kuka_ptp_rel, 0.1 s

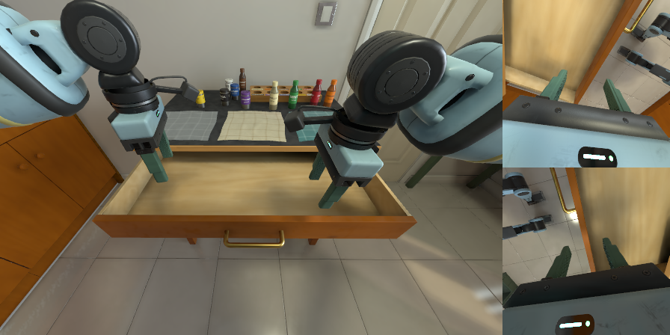R joints 131 38 -74 115 100 -101 -12, 457 -137 932, 5 7 -100, 100 1 5, 60. L joints 139 39 -82 102 105 -104 -12, 503 184 956, -1 1 -100, -97 -23 0, 69. Torso joints 278. Base. Head 0 42. Camera 236 0 1185, 74 0 -67, 0 -100 0

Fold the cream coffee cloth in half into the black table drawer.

R: PTP_REL {A1 2.01, A2 0.88, A3 -1.59, A4 -2.45, A5 1.46, A6 -0.79, A7 -2.66}
R: GRIP(62.7)
L: PTP_REL {A1 0.40, A2 0.35, A3 -0.25, A4 0.31, A5 0.52, A6 -0.05, A7 -3.09}
L: GRIP(65.0)
